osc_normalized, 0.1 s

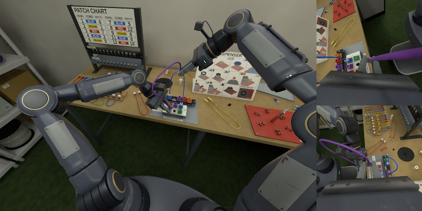R 511 18 326, 2 65 -76, 100 -3 0, 16. L 446 50 147, 3 -67 -75, -90 31 -32, 16. Base. Camera 51 18 594, 66 15 -73, 22 -97 0

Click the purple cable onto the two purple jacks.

[0.001, -0.025, -0.042, 0.000, 0.000, 0.000, 1.00, 0.012, -0.003, -0.002, 0.017, 0.019, 0.060, 1.00, 0.000, 0.000, 0.000]
